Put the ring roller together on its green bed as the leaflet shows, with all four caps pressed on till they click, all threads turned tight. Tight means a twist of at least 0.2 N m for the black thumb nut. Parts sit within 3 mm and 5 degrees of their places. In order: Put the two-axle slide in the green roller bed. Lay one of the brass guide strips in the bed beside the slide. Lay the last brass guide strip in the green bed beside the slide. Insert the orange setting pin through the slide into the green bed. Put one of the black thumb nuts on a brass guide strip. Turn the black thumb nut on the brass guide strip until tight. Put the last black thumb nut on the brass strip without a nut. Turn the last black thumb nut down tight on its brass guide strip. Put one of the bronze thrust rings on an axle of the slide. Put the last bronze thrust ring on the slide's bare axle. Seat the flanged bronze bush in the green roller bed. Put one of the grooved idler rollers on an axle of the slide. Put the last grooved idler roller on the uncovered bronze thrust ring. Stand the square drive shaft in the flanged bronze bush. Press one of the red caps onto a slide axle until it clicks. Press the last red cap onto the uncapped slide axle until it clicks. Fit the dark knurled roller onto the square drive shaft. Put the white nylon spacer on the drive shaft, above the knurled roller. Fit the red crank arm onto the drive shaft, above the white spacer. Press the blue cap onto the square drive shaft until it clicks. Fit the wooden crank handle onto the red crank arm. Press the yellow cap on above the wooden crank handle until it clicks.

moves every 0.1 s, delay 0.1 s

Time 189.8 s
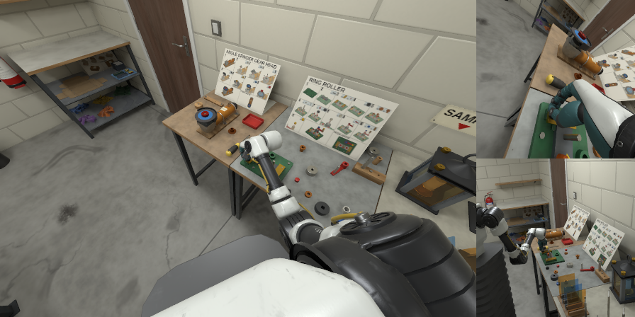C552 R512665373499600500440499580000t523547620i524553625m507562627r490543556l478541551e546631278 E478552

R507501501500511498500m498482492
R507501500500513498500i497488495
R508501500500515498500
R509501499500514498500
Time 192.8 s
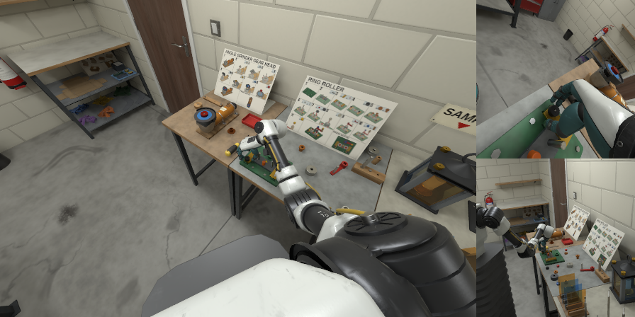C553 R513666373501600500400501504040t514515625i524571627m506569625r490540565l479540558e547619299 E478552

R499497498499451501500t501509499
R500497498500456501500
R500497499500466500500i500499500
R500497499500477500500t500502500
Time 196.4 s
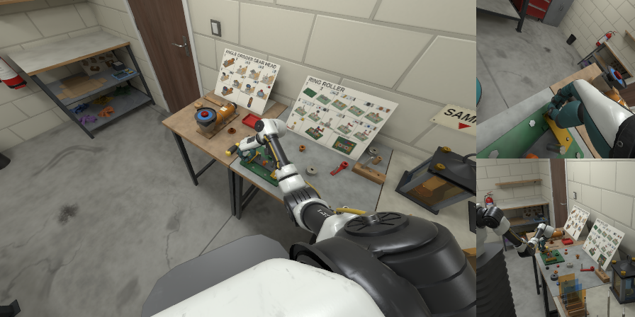C553 R512666372500600499402500521000t526548618i523554624m506560624r490543556l478542551e551624293 E478552

R504499502501529499500i499492497m500490496
R505499502501531499500t493507497i499491496m500488495
R505500502501532499500m499487495
R505500502500532498500
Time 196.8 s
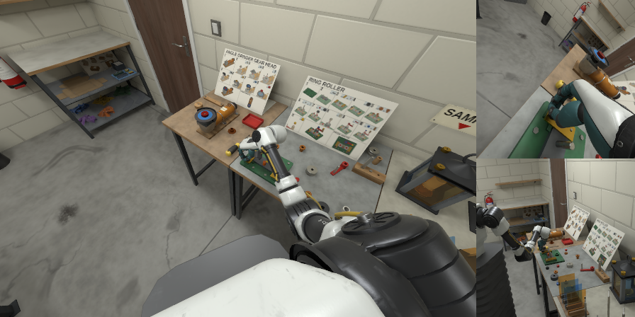C552 R512665372499600500419499558000t525548619i524555625m507562626r490543556l478542551e551629284 E478552

R505500502500532498500t493508497i498489496
R505501501500532498500
R506501500501528498500m498486494
R506501499500523497500m498485494
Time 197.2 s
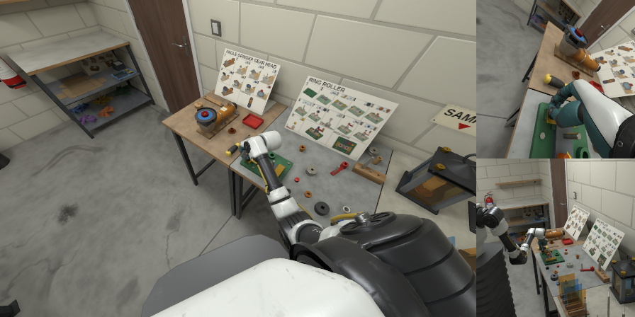C553 R512665373498600500450499586000t524548619i524555625m507562626r490543556l478542551e544632277 E478552

R507501499500514497500i497488495
Rt493509496
R507502498500502498500
Rm499484493
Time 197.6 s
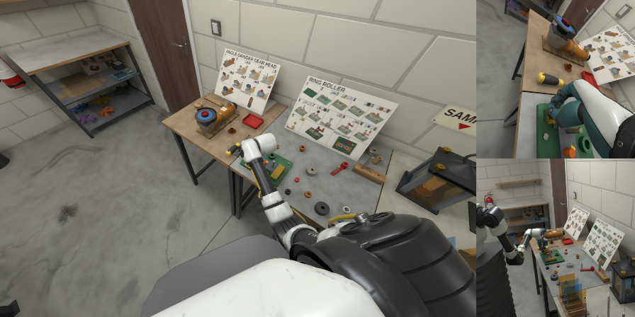C553 R512665373498600501461499592000t525547619i524555625m507563627r490543556l478542551e541632275 E478552

hold
R500498499500500500500
hold
R501499498
hold
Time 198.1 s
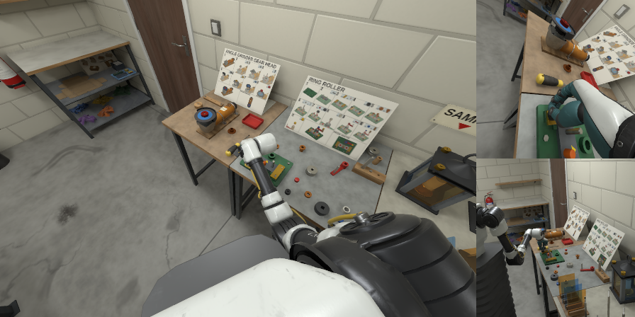C553 R511665373496600501461498592000t524548619i524555625m508560626r490543556l478542551e540632274 E478552

hold
R499498498500500500500
hold
hold
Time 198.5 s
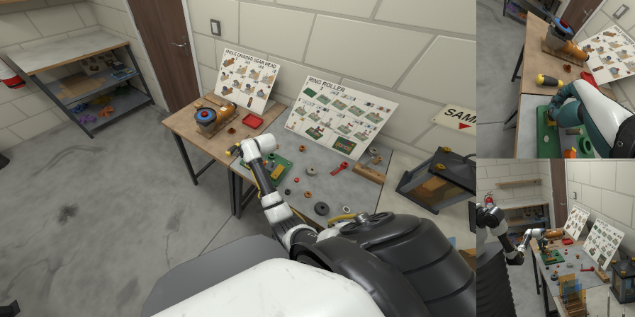C553 R511664374496600502461497592000t522548619i524555625m507557625r490543556l478542551e540632274 E478552

Rt495507497i498489496m498490495
Rt495505497i498490496
Rt495506496
Rm499491495
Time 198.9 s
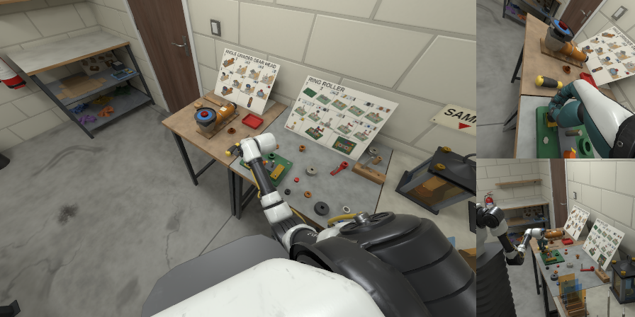C553 R510664374495600502461496592000t521548618i523555625m506556624r490543556l478542551e540632275 E478552

R500498499500500500500
Rt497506496
Ri498491497
Rt498505497
Rm501498499
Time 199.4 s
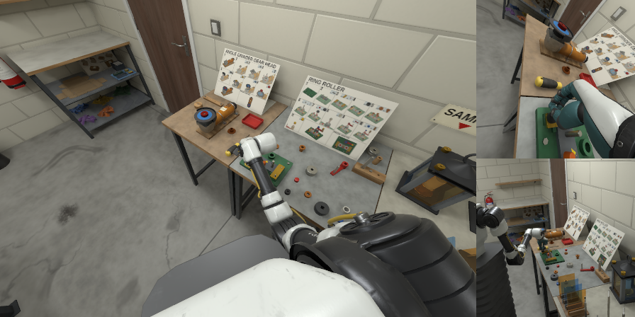C553 R510663374495600502462496592000t518548617i523555625m505549620r490543556l478542551e540632275 E478552

Ri499492497
Rt499505497
Ri499493497
R502501498500500499500t498502497i499495498m500500501r500500501
